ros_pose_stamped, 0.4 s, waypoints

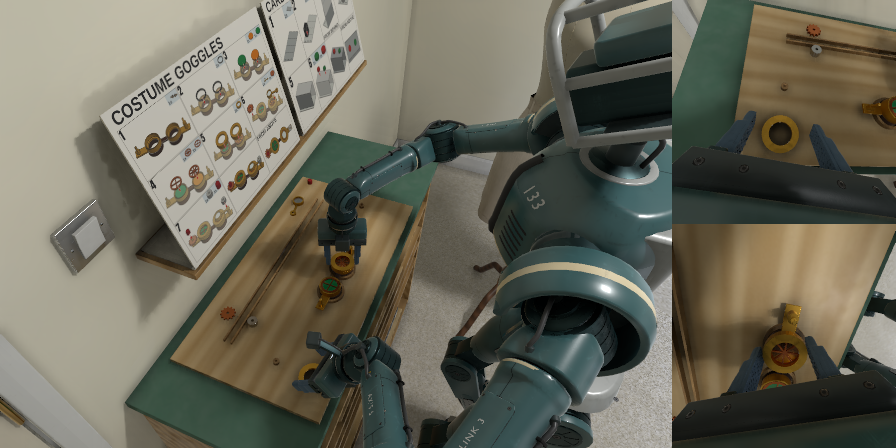R 463 -53 48, -1 -1 -100, -92 -38 2, 58. L 410 243 62, 64 -9 -76, -14 -99 0, 75. Base. Camera 196 625 911, 27 -65 -71, -92 -39 0
right_pose: {position: {x: 0.4633, y: -0.0535, z: 0.0482}, orientation: {x: 0.832, y: -0.555, z: -0.004, w: 0.007}}
right_gripper: {position: 0.0576}
left_pose: {position: {x: 0.4099, y: 0.2427, z: 0.0617}, orientation: {x: 0.936, y: -0.065, z: 0.346, w: 0.023}}
left_gripper: {position: 0.0755}
base: {forward: 0.0000, left: 0.0000, turn_left: 0.000}

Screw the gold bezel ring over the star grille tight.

right_pose: {position: {x: 0.4634, y: -0.0534, z: 0.0482}, orientation: {x: 0.832, y: -0.555, z: -0.004, w: 0.007}}
right_gripper: {position: 0.0726}
left_pose: {position: {x: 0.4099, y: 0.2426, z: 0.0620}, orientation: {x: 0.936, y: -0.066, z: 0.346, w: 0.022}}
base: {forward: -0.0002, left: 0.0000, turn_left: 0.000}
